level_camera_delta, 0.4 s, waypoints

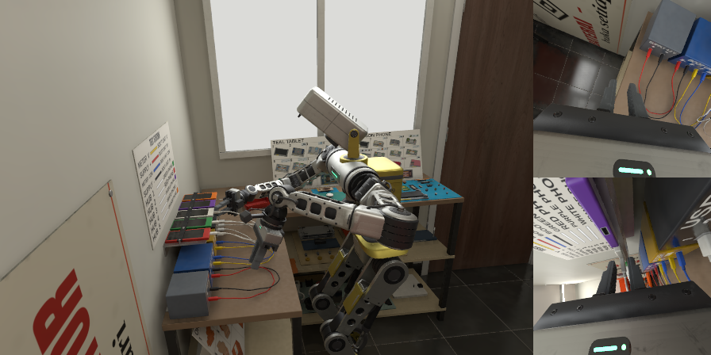R -236 584 1231, -60 0 -80, 0 100 0, 21. L -65 534 779, -42 90 -9, -22 0 97, 21. Base. Camera 740, -2 34 94, 100 6 0

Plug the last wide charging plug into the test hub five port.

R543491563545519499500 L500500500
